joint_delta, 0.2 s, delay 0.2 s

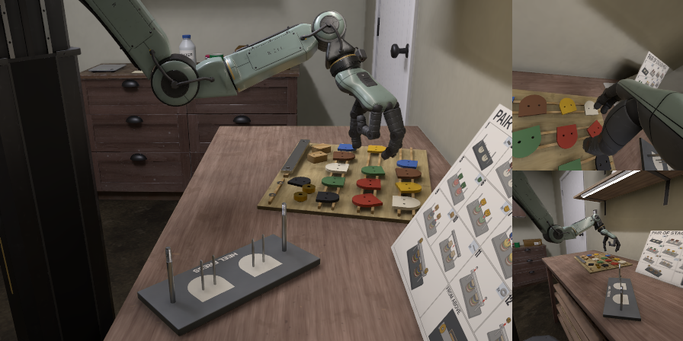R joints -44 26 85 -31 -90 51, 598 361 121, 0 -1 -100, 97 -25 0, 67, tips 20 13 149, 30 99 150, 8 100 150, -14 48 80. Torso joints 715. Base. Camera 1021 -597 452, -57 74 -35, 80 60 -2

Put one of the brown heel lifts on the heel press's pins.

R457596293497603562501t500500500i500500500m500499500r500500500 B500500500
